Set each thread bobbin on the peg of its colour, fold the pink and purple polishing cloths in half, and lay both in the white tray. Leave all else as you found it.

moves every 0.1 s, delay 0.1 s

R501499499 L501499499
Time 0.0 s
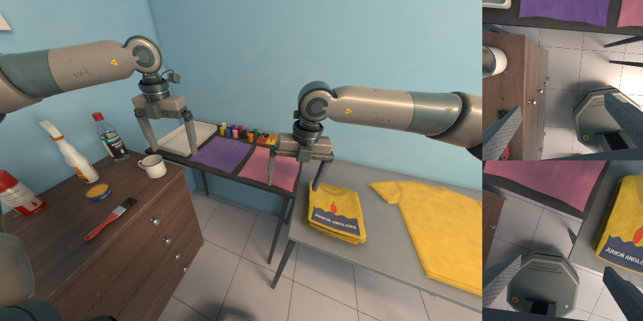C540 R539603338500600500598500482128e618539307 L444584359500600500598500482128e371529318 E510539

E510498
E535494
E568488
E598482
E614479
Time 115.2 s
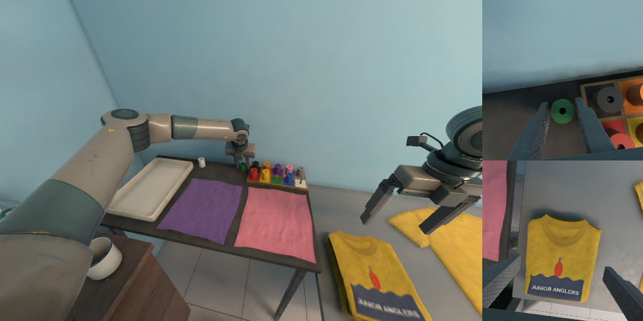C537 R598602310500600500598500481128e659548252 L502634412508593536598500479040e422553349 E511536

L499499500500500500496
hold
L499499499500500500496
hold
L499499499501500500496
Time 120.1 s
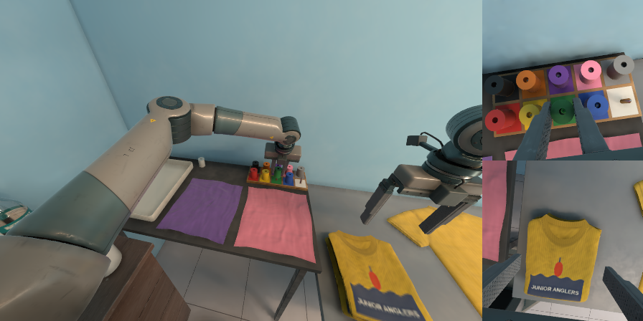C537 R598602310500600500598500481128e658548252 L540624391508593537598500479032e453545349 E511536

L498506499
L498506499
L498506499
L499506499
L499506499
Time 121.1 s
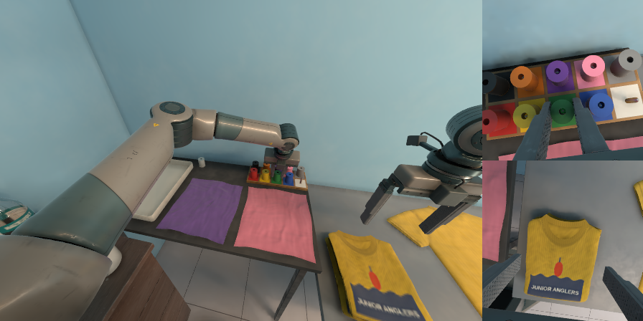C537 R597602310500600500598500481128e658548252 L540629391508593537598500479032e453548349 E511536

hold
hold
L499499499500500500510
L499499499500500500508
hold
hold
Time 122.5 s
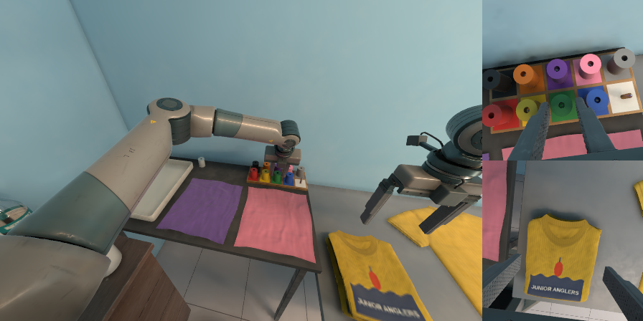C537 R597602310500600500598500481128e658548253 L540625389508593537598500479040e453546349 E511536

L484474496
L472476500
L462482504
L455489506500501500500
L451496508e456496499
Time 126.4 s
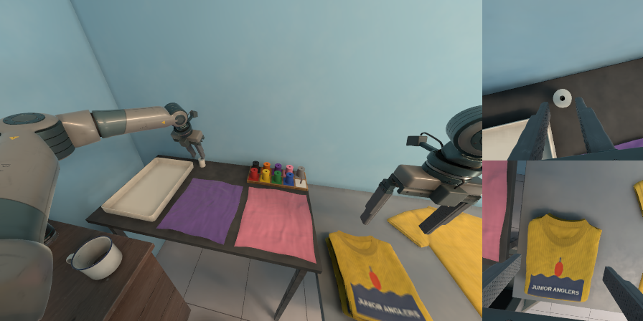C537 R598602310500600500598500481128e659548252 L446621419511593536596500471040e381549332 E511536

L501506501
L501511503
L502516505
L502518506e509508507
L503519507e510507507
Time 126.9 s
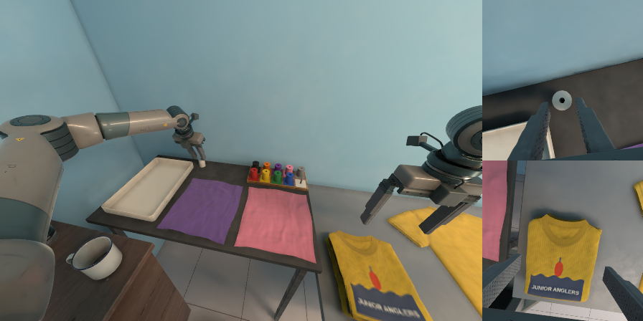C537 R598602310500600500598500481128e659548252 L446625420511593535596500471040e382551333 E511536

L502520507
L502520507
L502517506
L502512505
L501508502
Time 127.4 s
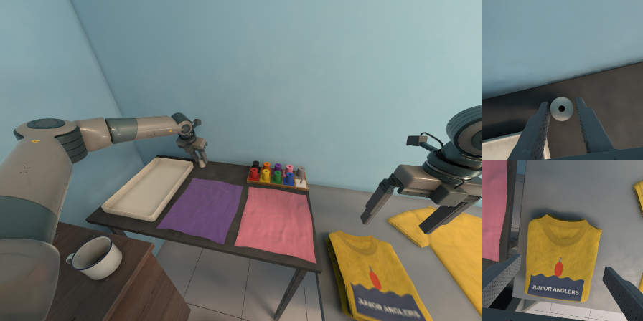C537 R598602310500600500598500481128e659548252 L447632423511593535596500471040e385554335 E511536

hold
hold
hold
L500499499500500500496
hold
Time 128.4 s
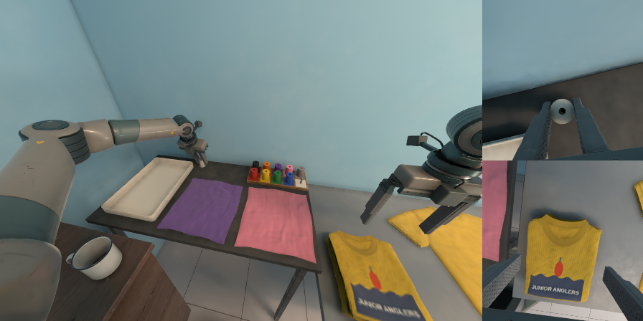C537 R598602310500600500598500481128e659548252 L448634424511593536596500471032e386555336 E511536

hold
L499499499500500500505
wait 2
L500499499
hold
L500498499
L500495499
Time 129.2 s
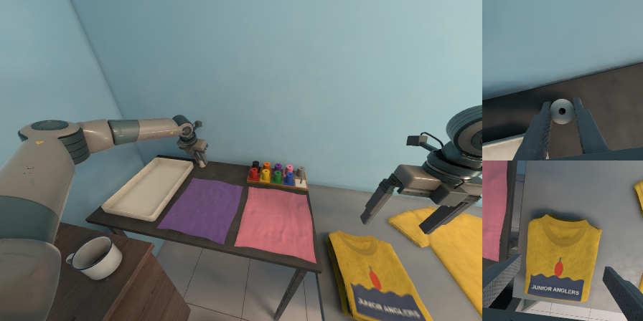C537 R598602310500600500598500481128e659548252 L448634424511593536596500471032e386555336 E511536

L500491499
L500485499
L500482499
L500478499
L500476499
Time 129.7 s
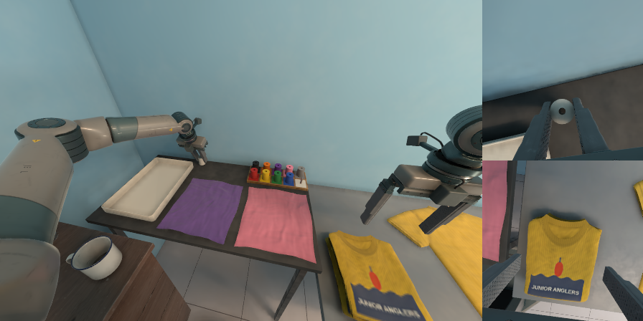C537 R598602310500600500598500481128e659548252 L448630424511593536596500471032e386554336 E511536

L500472499
L502470498
L508469496
L518470493500499500500
L527478490
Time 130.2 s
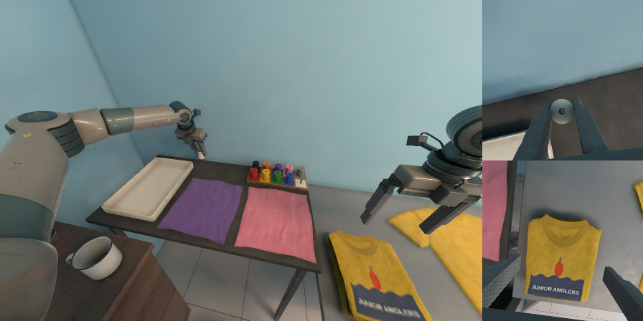C537 R598602310500600500598500481128e659548252 L449619424511593536596500471032e385549335 E511536

L533487488e517490508
L537494487e520493510
L540498486e523492511
L542499485500499499500
L545499485
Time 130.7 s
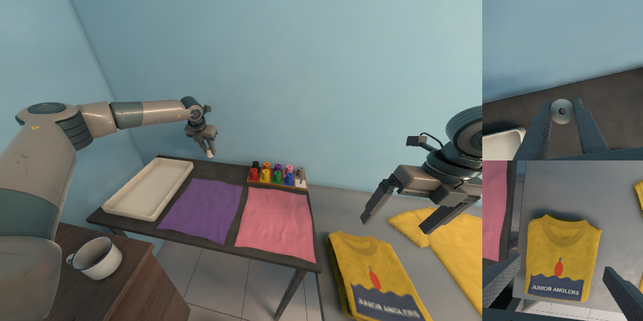C537 R598602310500600500598500481128e659549252 L462616419510593536596501472032e391545338 E511536

L546499484
L548499483
L550499483500499500500
L551499482
L552499482
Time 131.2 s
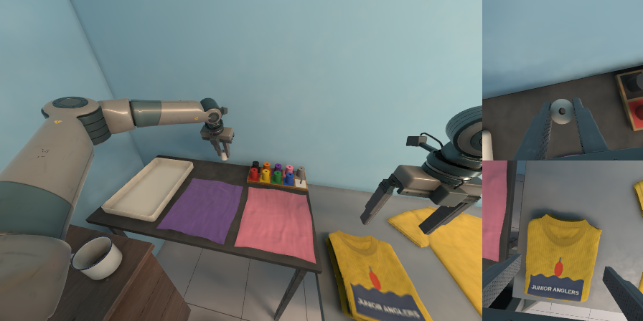C537 R598602310500600500598500481128e659549252 L481616413510593536596500473032e401543342 E511536

L553499482
L553499482
L554499482e545495510
L554499481500499500500
L554499481
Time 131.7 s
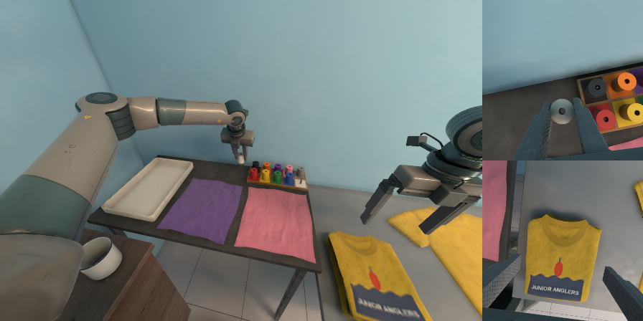C537 R598602310500600500598500481128e659548252 L501616407510593536596500473032e416542346 E511536

L554498481
L554498481
L553499481501499499500
L553499482
L552499482
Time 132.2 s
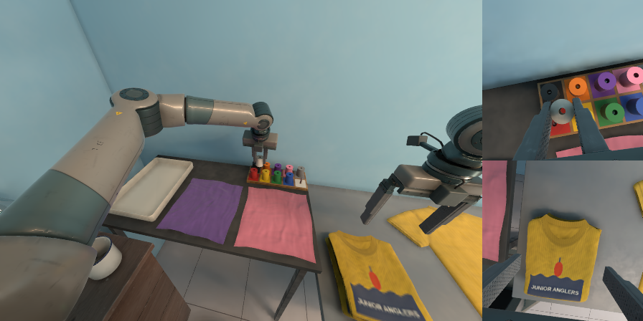C537 R598602310500600500598500481128e659548252 L523615400509593536597501475032e434540349 E511536

L551499482
L549499483500499500500
L548499483
L546499484
L544499484
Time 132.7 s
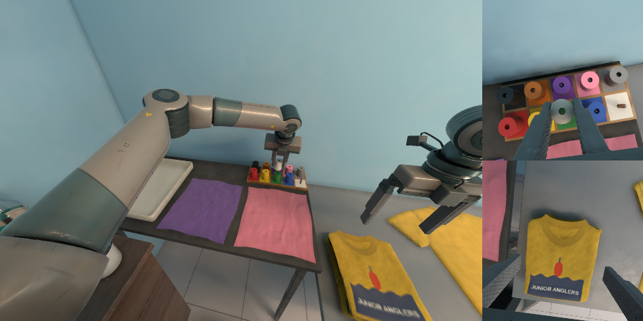C537 R598602310500600500598500481128e658548252 L542615393508593537597501476032e453540348 E511536

L540499485
L536498487501499499500
L532498488
L528499490
L524500491
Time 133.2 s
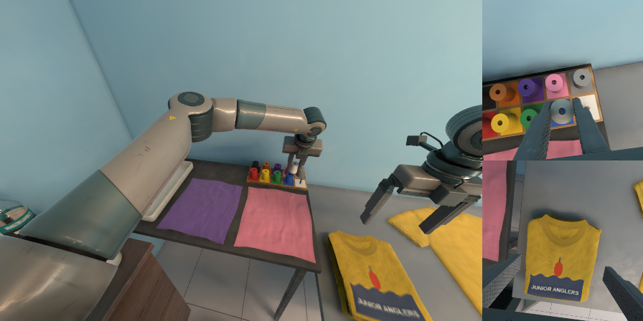C537 R597602310500600500598500481128e658548253 L558615388508593537597500477032e468541345 E511536

L520501492500500500500
L516505494
L513509495
L510512496
L507511496
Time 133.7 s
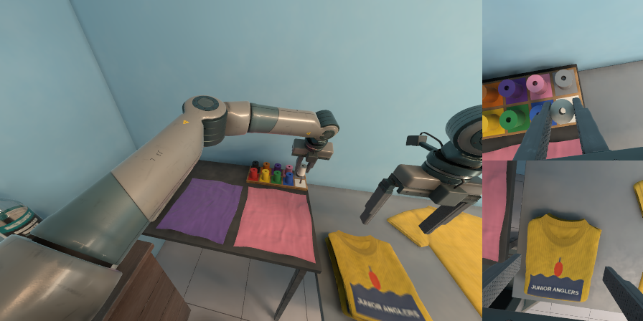C537 R597602310500600500598500481128e658548253 L565617386508593537597501477032e476543343 E511536

L504507497
hold
hold
hold
L499499499
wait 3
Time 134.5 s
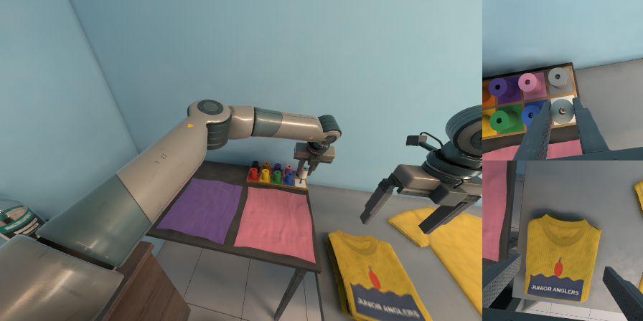C537 R597602310500600500598500481128e658548253 L567620385508593537597500477032e478545343 E511536

hold
L498498499
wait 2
L498499499
L498500499
L498502499
L498503499
L499504499
L499504499
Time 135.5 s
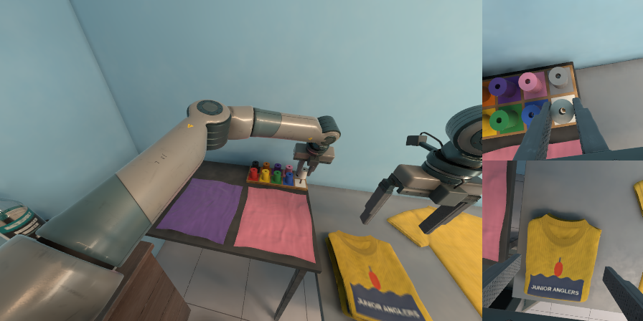C537 R597602310500600500598500481128e658548253 L567621385508593537597500477032e478546343 E511536

L499505499
L499505499
L499506499
L499506499
L499506499
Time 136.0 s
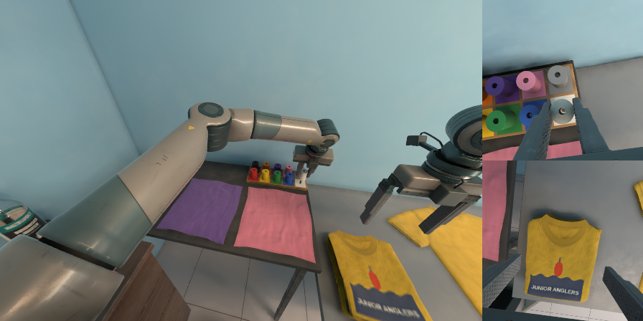C537 R597602310500600500598500481128e658548253 L567623385508593537597500477032e478547343 E511536

L499506499
L498506499
L498506499
L498506499
L499506498
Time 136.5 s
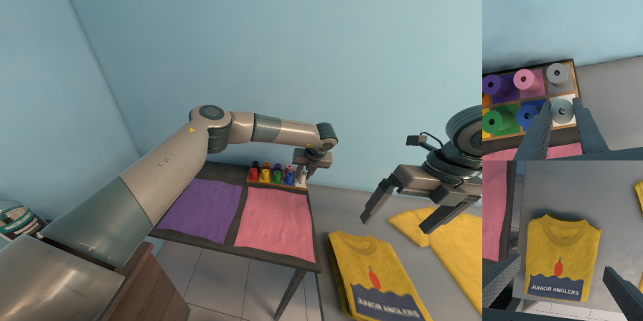C537 R597602310500600500598500481128e658548253 L567626385508592537597500477032e478549343 E511536

L499506498
L499506498
L499506498
L498506499
L498505499
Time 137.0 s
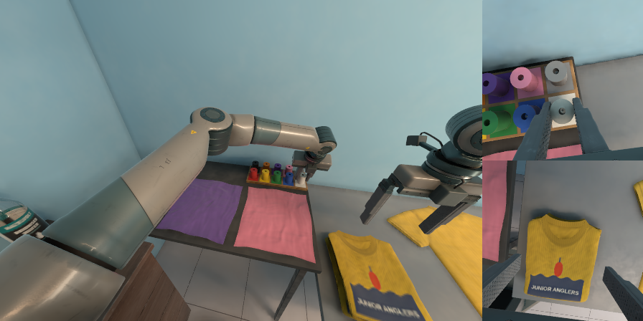C537 R597602310500600500598500481128e658548253 L567629385508592537597500477032e479550343 E511536

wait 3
L499499498
hold
hold
L499499498500500500510
L499499498500500500508
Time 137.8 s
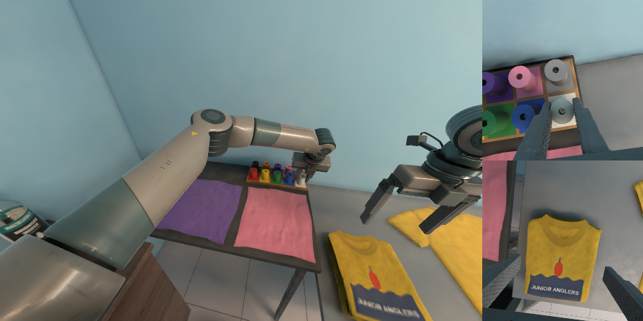C537 R597602310500600500598500481128e658548253 L567630385508592537597500477032e479551343 E511536

hold
hold
hold
hold
R501500502500501500492 L498494498500500500496
R504501506500503500478 L498490496
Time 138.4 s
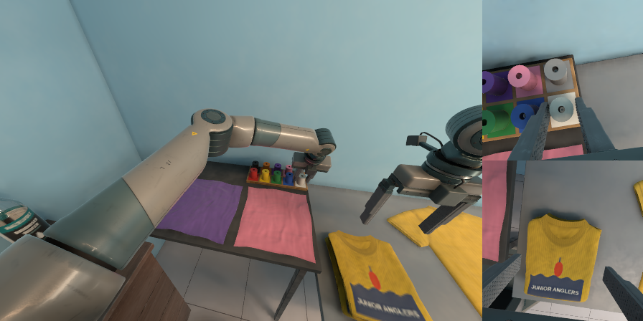C537 R597602310500600500598500481128e658548253 L567630385508592537597501477036e479551343 E511536

R507502511500505500500 L498483494
R509502515500507500490 L498480492500500500504
R509503521500509499500 L497475490
R507503528500510499490 L494473488499501500505
R505504536500511499500e491499523 L487470486496503501500e488479501
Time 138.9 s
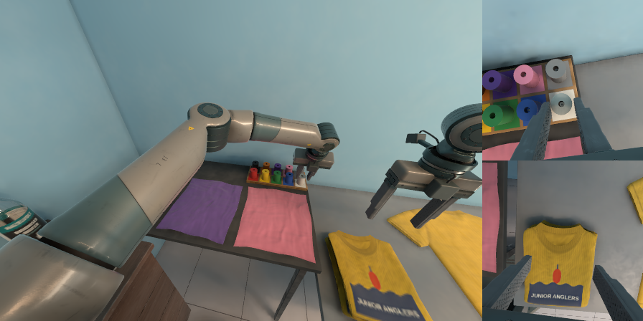C537 R601603316500600500596500473086e658549254 L566624383508592537597501477036e478547343 E511536

R502505542501512500490e489498527 L478470484493506501506
R501505546501512500500 L468472483492508502500
R499505548501512500492 L461477481491509502500
R495504548501512500500 L456484480491509503500
R490504548501512499492 L453490480492510503504
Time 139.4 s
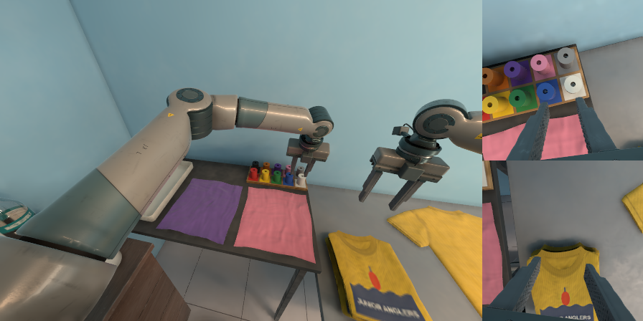C537 R602605332499600499591500458068e654549264 L557614377509595529595500469042e468539345 E511536

R483504547501512499500 L449494479492510503500
R476504546501512499492 L446496479493510504500
R471504543501511500500 L446497479493510504500
R468503540501511500500 L448498478493510504503
R466503535501510500500e469497539 L454498476493510504500
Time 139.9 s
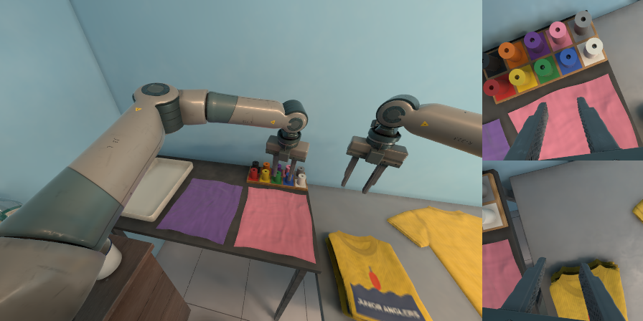C537 R595607350500600500583500444052e645549280 L537612369508598518590501456049e449537348 E511536

R465503531501509500500 L461498474493510504500
R463502528500507500500 L472499471493511504500
R460502525501506500497 L481499468493511504500
R457502523501505500497 L489500463494512504500
R456502520501505500500 L492500460495511504500
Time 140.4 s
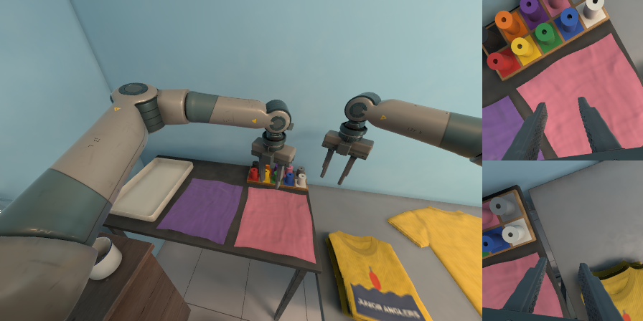C537 R581609363500600500576500435049e634548294 L525612358505600508582501443049e437537348 E511536

R456501517500505500500 L494500458495511503500e503497499
R458501513500505500500 L495500458496510503500
R462500510 L497500461496509503500
R467500507501503500500 L498500465497507503500
R473500505 L499500471497505502500
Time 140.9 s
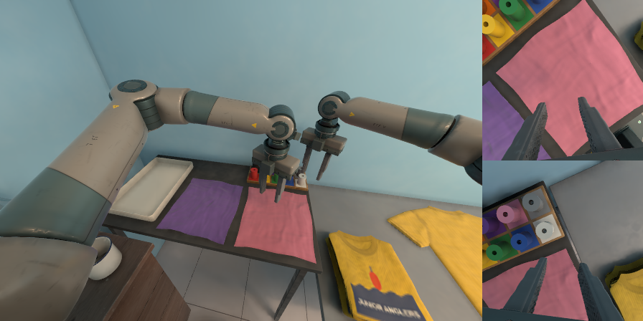C537 R565609369500600500572500431049e622547304 L523612343502600502574501432049e438535347 E511536

R479500503501502500500 L499500477498504501500
L499500485
R493499500500501500500
R497499499
hold
